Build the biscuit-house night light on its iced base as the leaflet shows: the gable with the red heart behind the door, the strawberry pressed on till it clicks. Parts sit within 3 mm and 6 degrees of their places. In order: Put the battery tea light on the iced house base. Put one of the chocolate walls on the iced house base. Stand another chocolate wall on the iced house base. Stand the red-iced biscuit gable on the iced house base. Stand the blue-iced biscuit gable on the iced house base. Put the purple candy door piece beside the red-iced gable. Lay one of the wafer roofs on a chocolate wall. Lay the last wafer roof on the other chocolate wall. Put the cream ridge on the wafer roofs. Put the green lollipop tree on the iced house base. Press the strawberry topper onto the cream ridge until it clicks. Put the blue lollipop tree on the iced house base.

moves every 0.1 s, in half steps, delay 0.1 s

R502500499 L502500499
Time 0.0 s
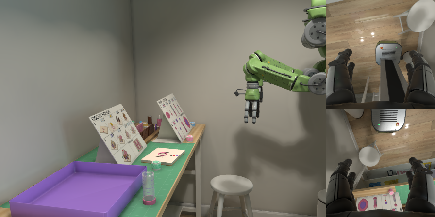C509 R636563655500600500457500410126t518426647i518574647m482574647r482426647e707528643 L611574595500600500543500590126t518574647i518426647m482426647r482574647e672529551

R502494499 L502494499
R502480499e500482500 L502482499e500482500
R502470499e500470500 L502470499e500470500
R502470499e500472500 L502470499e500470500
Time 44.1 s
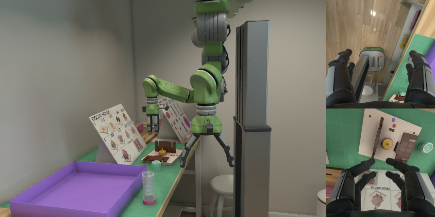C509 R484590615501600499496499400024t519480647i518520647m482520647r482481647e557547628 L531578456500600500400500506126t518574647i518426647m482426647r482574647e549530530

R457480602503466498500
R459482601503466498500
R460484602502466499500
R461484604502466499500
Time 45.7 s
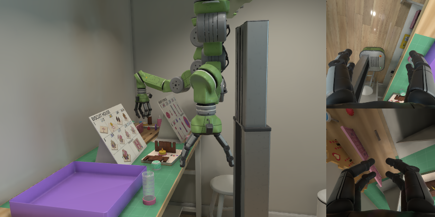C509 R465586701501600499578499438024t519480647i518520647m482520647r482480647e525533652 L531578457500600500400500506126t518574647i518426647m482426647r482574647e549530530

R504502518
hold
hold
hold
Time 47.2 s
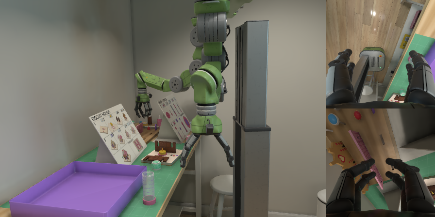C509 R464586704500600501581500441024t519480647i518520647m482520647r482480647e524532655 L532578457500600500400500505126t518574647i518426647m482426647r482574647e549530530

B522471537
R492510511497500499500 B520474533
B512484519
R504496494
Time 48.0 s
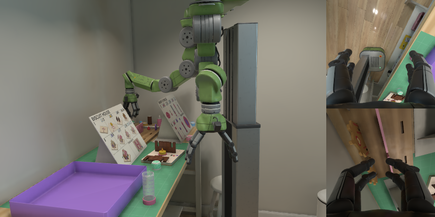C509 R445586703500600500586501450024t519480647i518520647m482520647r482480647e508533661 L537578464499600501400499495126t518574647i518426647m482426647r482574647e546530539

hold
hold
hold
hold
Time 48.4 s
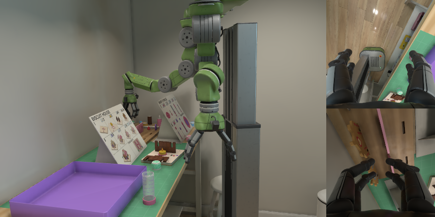C509 R444587705500600500586500450024t519480647i518520647m482520647r482480647e508532662 L535578466500600500400500495126t518574647i518426647m482426647r482574647e546530540

R503490505501496502500
R495486522501492502500
R483484548500486500500
R474486570502480499500
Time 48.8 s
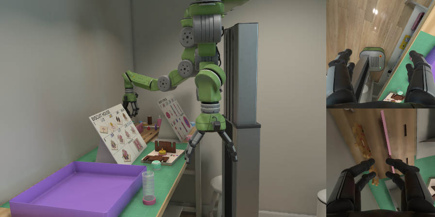C509 R443585708500600500588500453024t519480647i518520647m482520647r482480647e506531664 L536578465500600500400500495126t518574647i518426647m482426647r482574647e546530540

R469494579502474499500
R474508570501472502500
R486516544501478502500
R498518519503488501500
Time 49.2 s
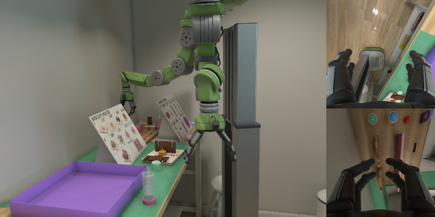C509 R437586724500600500595499470024t519480647i518520647m482520647r482480647e497523674 L535578466500600500400500495126t518574647i518426647m482426647r482574647e546530540

R504512503503494501500
hold
R501500497501500502500
hold
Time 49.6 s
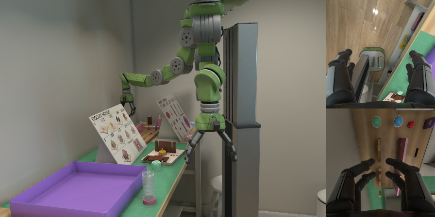C509 R437588725500600500597500474024t519480647i518520647m482520647r482480647e496523676 L536578466500600500400500495126t518574647i518426647m482426647r482574647e546530540

hold
R501510502
R500522504
R500542504
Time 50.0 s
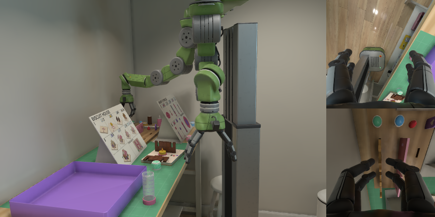C509 R436590725500600500597500474024t519480647i518520647m482520647r482480647e496523676 L535578466500600500400500495126t518574647i518426647m482426647r482574647e546530540

R499556503
R500560500
R500554500
R502542499
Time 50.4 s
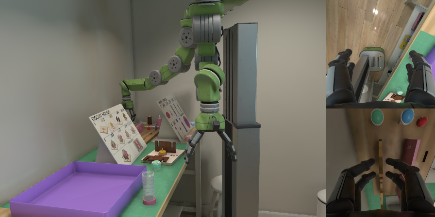C509 R436602726501600500597500474024t519480647i518520647m482520647r482480647e494523678 L535578466500600500400500495126t518574647i518426647m482426647r482574647e546530540

R502526499
R502512499
hold
hold
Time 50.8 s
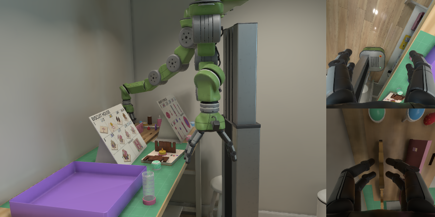C509 R436607726500600500597500474024t519480647i518520647m482520647r482480647e493523679 L535578466500600500400500495126t518574647i518426647m482426647r482574647e546530540

hold
Rt500505500i500495500m500495500r500505500
hold
Rt500505500i500495500m500494500r500505500
Rt500505500i500495500m500494500r500505500
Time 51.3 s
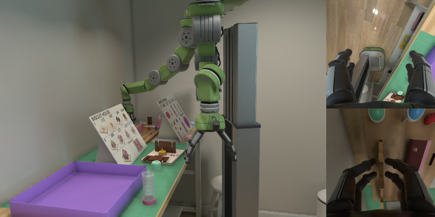C509 R436607726500600501597500474017t519484647i518517647m482516647r482483647e493523678 L535578466500600500400500495126t518574647i518426647m482426647r482574647e546530540

Rt500505500i500495500m500494500r500505500
Rt500505500i500495500m500494500r500505500
Rt500505500i500495500m500494500r500505500
Rt500501500i500499500m500498499r500501500
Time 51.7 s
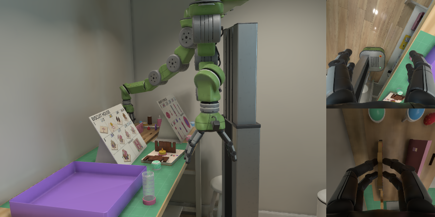C509 R436607726500600501597500474007t519489647i518511647m482511647r482489647e493523678 L535578466500600500400500495126t518574647i518426647m482426647r482574647e546530540

Rt500505497i500492496m500491495r500508496
Rt500510494i500484492m500483491r500515492
Rt500514493i500480490m500479489r500520490
Rm500480490
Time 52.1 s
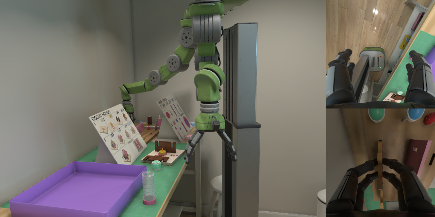C509 R436607726500600500597500474003t519491646i518509646m482509646r482490646e493523678 L535578466500600500400500495126t518574647i518426647m482426647r482574647e546530540

R502490499
R502478499
R502458499
R503436496498502501500
R503416496
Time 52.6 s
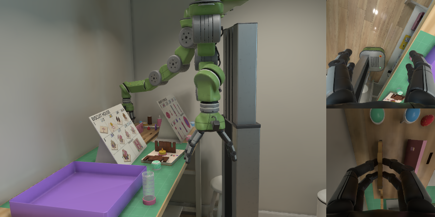C509 R436603726500600501597500474003t519491646i518509646m482509646r482490646e494524678 L535578466500600500400500495126t518574647i518426647m482426647r482574647e546530540

R505400493500502500500
R510394484
R517396470499502498500
R526408452499502498500
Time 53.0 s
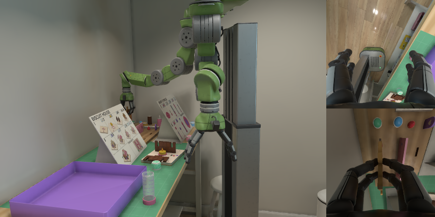C509 R437583725499600501596501472003t519491646i518509646m482509646r482490646e497523675 L535578466500600500400500495126t518574647i518426647m482426647r482574647e546530540

R537424434499504498500
R547448418
R552470409
R554490403496502497500
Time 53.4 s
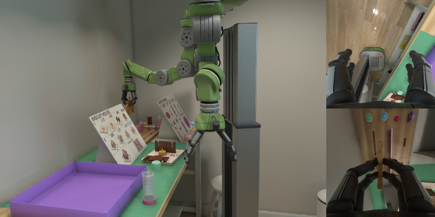C509 R443567712498600501596502470003t519491646i518509646m482509646r482490646e505523666 L535578466500600500400500495126t518574647i518426647m482426647r482574647e546530540

R554504403
R553510402496502497500
R553512402e567506441 Le500502500
R546512401499502498500e564506447
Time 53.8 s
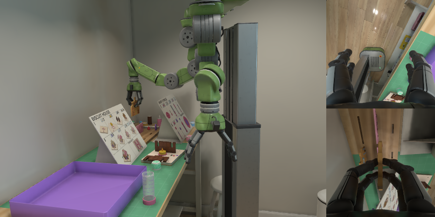C509 R454567691498600501595502469003t519491646i518509646m482509646r482490646e518528653 L536578465500600500400500495126t518574647i518426647m482426647r482574647e546530540

R537514396499502498500e556510455
R524514393498504496500e549504463 Le500504500
R510512391e535502472
R499514392497502499500e522506481
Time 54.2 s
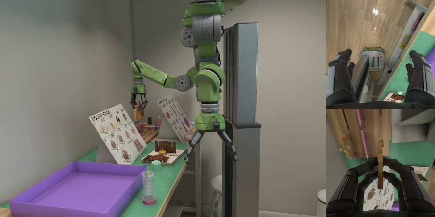C509 R462569669499600501595501467003t519491646i518509646m482509646r482490646e531529643 L536578465500600500400500495126t518574647i518426647m482426647r482574647e546531540

R490514392497502499500 Le501496502
R495512392497504499500
R509512394
R531514399498504501500
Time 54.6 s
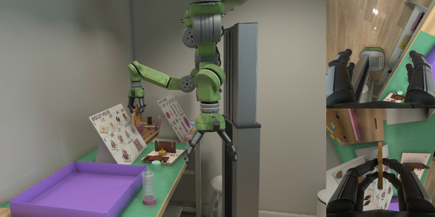C509 R460572646500600501594501466003t519491646i518509646m482509646r482490646e534531639 L536578465500600500400500495126t518574647i518426647m482426647r482574647e546531540

R553512406
R571510417497502499500
R583510427497502499500
R588510433
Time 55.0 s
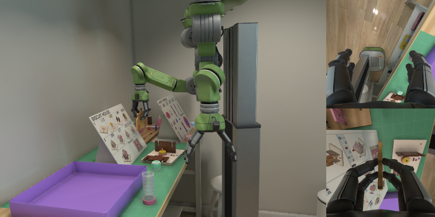C509 R470574626499600501593501464003t519491646i518509646m482509646r482490646e543534639 L535578465500600500400500495126t518574647i518426647m482426647r482574647e546531540

R589510435
R590514437499502498500
R588520438
R581528441498502496500
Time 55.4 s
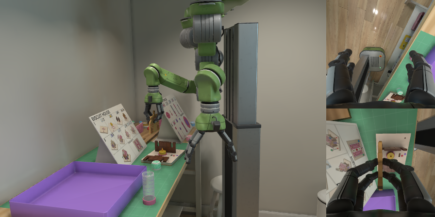C509 R488576612499600501593502462003t519491646i518509646m482509646r482490646e554537645 L536578465500600500400500495126t518574647i518426647m482426647r482574647e546531540

R571536448496502497500
R553538463
R530534479
R512524492499502498500
